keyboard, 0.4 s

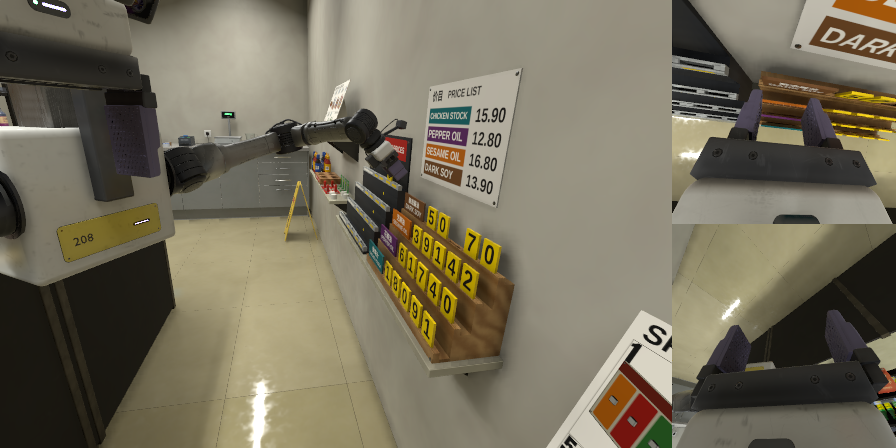R -175 33 203, 0 100 0, -38 0 -93, 94. L 184 147 955, 65 75 12, 18 0 -98, 50. Base. Camera 454, 1 31 95, 100 -2 0

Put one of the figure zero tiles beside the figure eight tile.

L> d19 f11 s94
